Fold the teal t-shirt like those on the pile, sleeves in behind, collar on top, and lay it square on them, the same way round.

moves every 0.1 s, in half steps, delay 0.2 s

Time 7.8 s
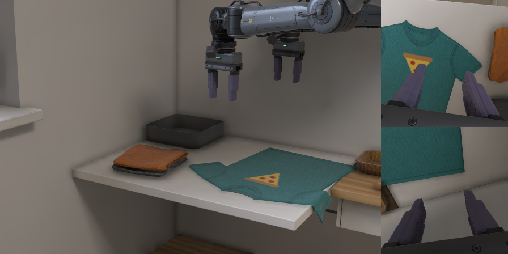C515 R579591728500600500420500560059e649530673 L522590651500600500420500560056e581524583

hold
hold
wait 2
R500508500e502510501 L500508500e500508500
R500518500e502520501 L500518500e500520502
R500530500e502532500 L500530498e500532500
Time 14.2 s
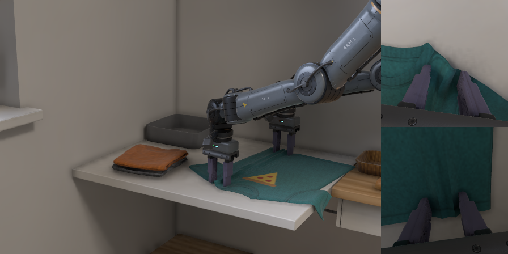C515 R580654728500600501420500560042e646575672 L523654651500600500421500561041e577566587

hold
hold
hold
R503506497500500500492 L501506498500500500492
hold
L503504497
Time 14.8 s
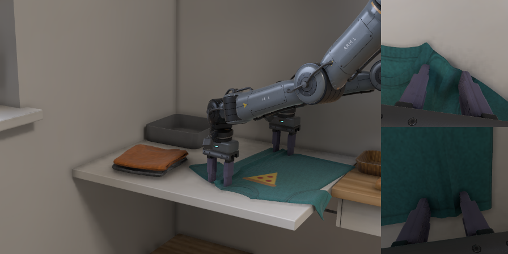C515 R580654728500600501420499560045e646575672 L522654652500600500421500561045e577566587

hold
hold
hold
R503506497498500500496 L501504498498500500496
hold
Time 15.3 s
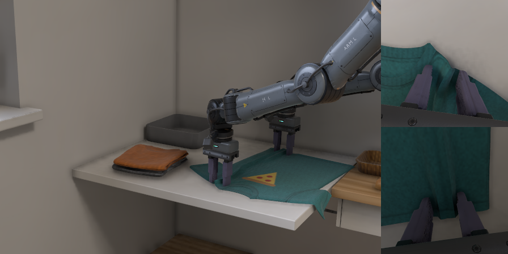C515 R580654728500600501420499560037e646575672 L523654651500600500421500561037e577566587

hold
hold
R504504499500500498493 L501504498500500500493
hold
hold
